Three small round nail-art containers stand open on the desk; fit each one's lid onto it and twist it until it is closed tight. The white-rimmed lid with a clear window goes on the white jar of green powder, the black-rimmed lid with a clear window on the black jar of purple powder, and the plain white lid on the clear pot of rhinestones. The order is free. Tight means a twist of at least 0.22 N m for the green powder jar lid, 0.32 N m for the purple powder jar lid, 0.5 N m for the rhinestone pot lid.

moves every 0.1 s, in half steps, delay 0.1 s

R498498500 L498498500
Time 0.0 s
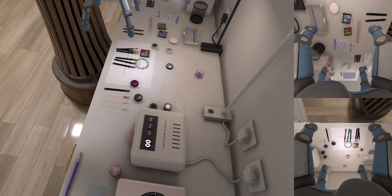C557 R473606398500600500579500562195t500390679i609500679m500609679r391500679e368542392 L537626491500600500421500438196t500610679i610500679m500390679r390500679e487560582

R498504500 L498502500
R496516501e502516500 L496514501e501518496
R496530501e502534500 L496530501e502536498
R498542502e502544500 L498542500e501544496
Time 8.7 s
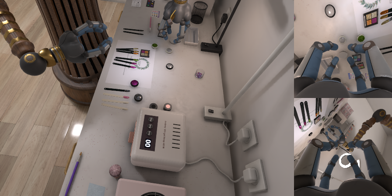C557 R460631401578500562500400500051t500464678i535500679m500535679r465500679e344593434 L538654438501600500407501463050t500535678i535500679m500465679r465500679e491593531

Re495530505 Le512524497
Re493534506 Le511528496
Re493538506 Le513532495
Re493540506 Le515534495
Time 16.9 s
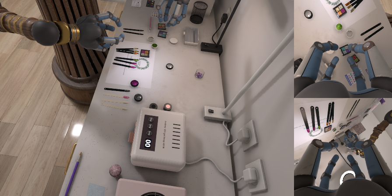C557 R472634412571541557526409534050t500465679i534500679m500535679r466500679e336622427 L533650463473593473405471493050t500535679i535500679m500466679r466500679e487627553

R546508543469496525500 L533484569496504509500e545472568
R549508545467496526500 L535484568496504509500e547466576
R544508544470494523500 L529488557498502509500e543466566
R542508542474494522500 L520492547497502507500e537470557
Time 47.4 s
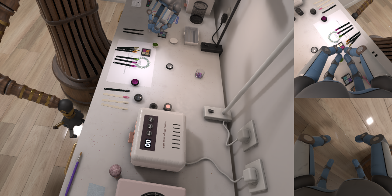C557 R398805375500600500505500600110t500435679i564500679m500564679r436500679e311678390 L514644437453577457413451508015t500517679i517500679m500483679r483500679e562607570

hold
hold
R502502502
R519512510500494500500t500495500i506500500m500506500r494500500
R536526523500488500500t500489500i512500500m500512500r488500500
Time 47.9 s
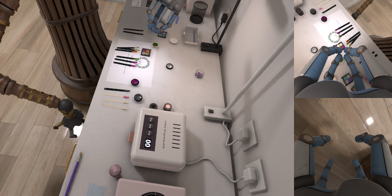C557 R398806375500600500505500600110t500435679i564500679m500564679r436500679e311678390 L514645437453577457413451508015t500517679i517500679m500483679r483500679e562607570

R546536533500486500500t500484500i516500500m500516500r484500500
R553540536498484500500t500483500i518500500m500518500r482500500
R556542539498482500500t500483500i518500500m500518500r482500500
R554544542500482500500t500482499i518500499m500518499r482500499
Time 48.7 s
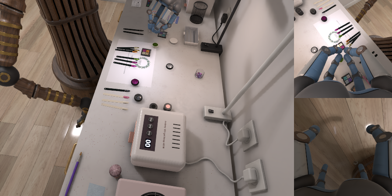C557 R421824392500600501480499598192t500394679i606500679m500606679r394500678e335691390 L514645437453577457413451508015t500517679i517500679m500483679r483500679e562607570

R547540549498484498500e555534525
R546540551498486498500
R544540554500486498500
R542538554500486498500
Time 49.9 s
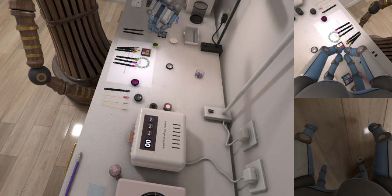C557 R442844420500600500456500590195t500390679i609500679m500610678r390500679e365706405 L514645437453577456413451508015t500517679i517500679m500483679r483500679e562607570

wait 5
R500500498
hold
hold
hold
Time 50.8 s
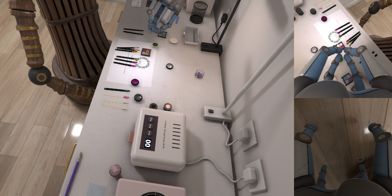C557 R442844420500600500457500590195t500390679i609500679m500610678r390500679e365706405 L514645437453576456413451508015t500517679i517500679m500483679r483500679e562607570

R494516510
R489532517
R490532519
R490524512
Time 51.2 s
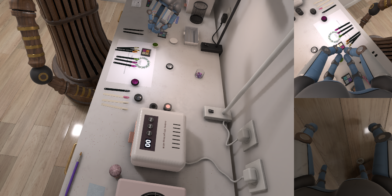C557 R441849422500600500457500590195t500390679i609500679m500610678r390500679e366708408 L514645437453576456413451508015t500517679i517500679m500483679r483500679e562607570

R493514508
hold
hold
hold
R498512500
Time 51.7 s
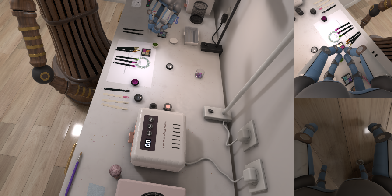C557 R440852423500600500457500590195t500390679i609500679m500610678r390500679e366709410 L514645437453576456413451508015t500517679i517500679m500483679r483500679e562607570

R498524502
R498524502
R498518502
hold
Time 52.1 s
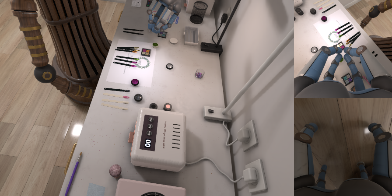C557 R440856424500600501457499590195t500390679i609500679m500610678r390500679e368710413 L514645437453577456413451508015t500517679i517500679m500483679r483500679e562607570

R500502500
hold
hold
R500500502
R500502500
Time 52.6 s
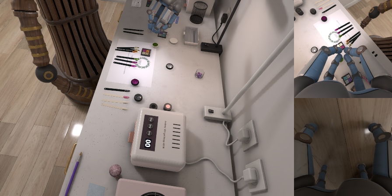C557 R440857424500600500457500590195t500390679i609500679m500610678r390500679e369711413 L514645437453576456413451508015t500517679i517500679m500483679r483500679e562607570

R500502500
hold
hold
hold
R500502500
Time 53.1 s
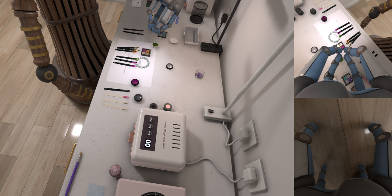C557 R440858424500600500457500590195t500390679i609500679m500610678r390500679e370711414 L514645437453576456413451508015t500517679i517500679m500483679r483500679e562607570

R500504500
hold
Rm499500501
hold
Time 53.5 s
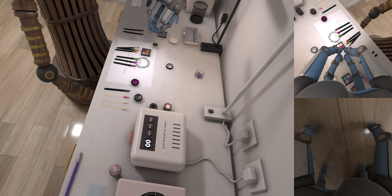C557 R440858424500600501457499590195t500390679i609500679m500610678r390500679e370711414 L514645437453576456413451508015t500517679i517500679m500483679r483500679e562607570

hold
hold
R500498500
R500496498m500498501
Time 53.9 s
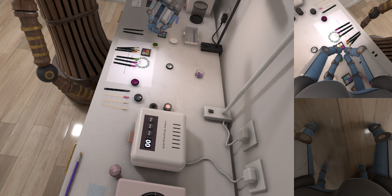C557 R440858424500600501457499590195t500390679i609500679m500611679r390500679e370711414 L514645437453576456413451508015t500517679i517500679m500483679r483500679e562607570

R502496483
R503498465
R504498450
R504498444m500500499
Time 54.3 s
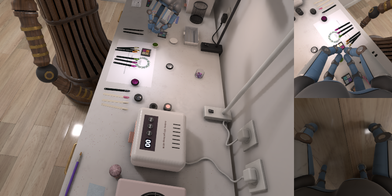C557 R440858420500600500457500590195t500390679i609500679m500610679r390500679e370710413 L514645437453576456413451508015t500517679i517500679m500483679r483500679e562607570

R506498441
R505498446
R505498446
R505498448
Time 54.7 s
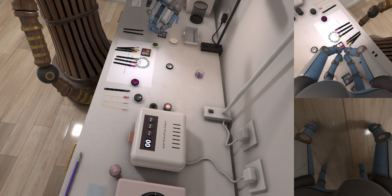C557 R441858408500600501457499590195t500390679i609500679m500609679r390500679e373708410 L514645437453577456413451508015t500517679i517500679m500483679r483500679e562607570

R505498456
R501498467
R501500484
hold
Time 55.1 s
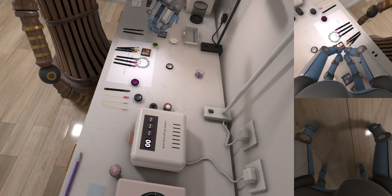C557 R442857398500600501457499590195t500390679i609500679m500609678r390500679e377707409 L514645437453577456413451508015t500517679i517500679m500483679r483500679e562607570

hold
R500498500
hold
R498498502
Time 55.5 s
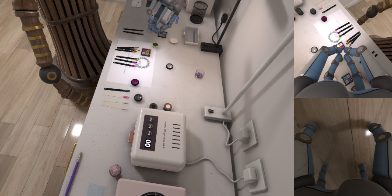C557 R442858397500600500457500590195t500390679i609500679m500610678r390500679e377707409 L514645437453576456413451508015t500517679i517500679m500483679r483500679e562607570

R499496506
R499490506
R498484502
R498472502
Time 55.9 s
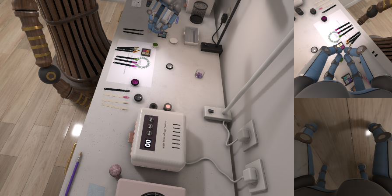C557 R442857398500600500457500590195t500390679i609500679m500610678r390500679e376707408 L514645437453576456413451508015t500517679i517500679m500483679r483500679e562607570

R498464500
R500476500
R500492500
hold
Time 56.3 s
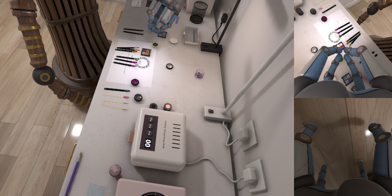C557 R442851398500600500457500590195t500390679i609500679m500610678r390500679e371705404 L514645437452576456413451508015t500517679i517500679m500483679r483500679e562607570

hold
hold
R500494500t500502500i497500500m500497500r503500500
R500490502t500508500i491500500m500491500r509500500
R498488502t500512500i488500500m500487500r513500500
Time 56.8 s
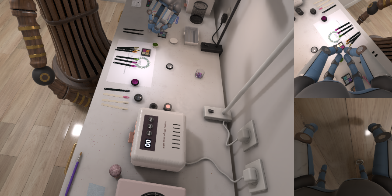C557 R442850398500600500457500590195t500392679i607500679m500607679r393500679e370705404 L514645437453576456413451508015t500517679i517500679m500483679r483500679e562607570

R497488507t500510500i488500500m500488500r512500500
R494488510t500508500i488500500m500488500r512500500
R492486512t500505500i488500500m500488500r512500500
R491486516t500505499i488500500m500487500r512500500
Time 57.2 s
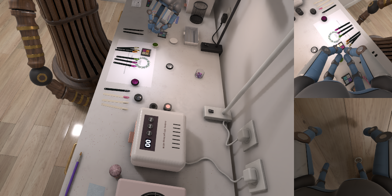C557 R441848400500600500457500590167t500405679i592500679m500591679r409500679e368704403 L514645437452576456413451508015t500517679i517500679m500483679r483500679e562607570

R491488523t500506499i488500500m500488500r512500500
R487490527t500508500i488500500m500487500r512500500
R486492530t500509500i488500500m500488500r512500500
R484494532t500510500i488500500m500488500r512500500
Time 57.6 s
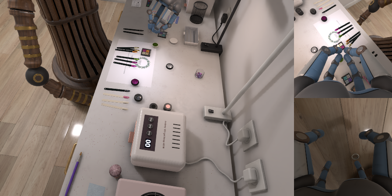C557 R439846405500600500457500590143t500414679i577500679m500576679r423500679e363704402 L514645437452576456413451508015t500517679i517500679m500483679r483500679e562607570

R484496532t500510500i488500500m500488500r512500500
R484496532t500510500i488500500m500488500r512500500
R484498530t500509500i488500500m500488500r512500500
R486498528t500511500i488500500m500488500r512500500
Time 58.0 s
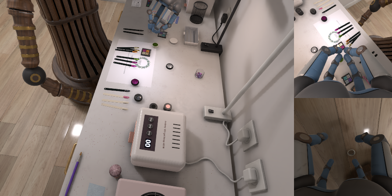C557 R436845412500600500457500590116t500426679i562500679m500562679r438500679e359705403 L514645437452576456413451508015t500517679i517500679m500483679r483500679e562607570

R487498525t500512500i488500500m500488500r512500500
R491500523t500512500i488500500m500488500r512500500
R492500520t500512500i488500500m500488500r512500500
R492500518t500512500i488500500m500488500r512500500
